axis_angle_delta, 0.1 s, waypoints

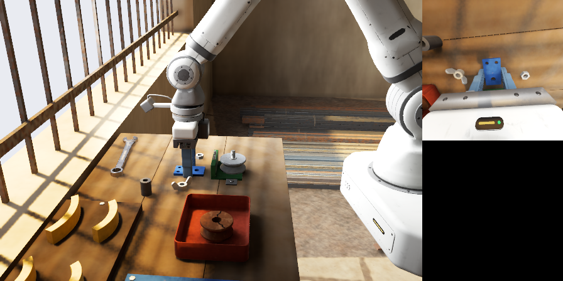R 527 -84 12, 0 0 -100, -19 -98 0, 37. Camera 551 766 456, -8 -91 -41, -100 9 -1

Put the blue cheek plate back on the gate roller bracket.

position: 0.0 0.0 0.3; rotation: 0.84 -0.48 0.24 0.4; gripper: 2.9
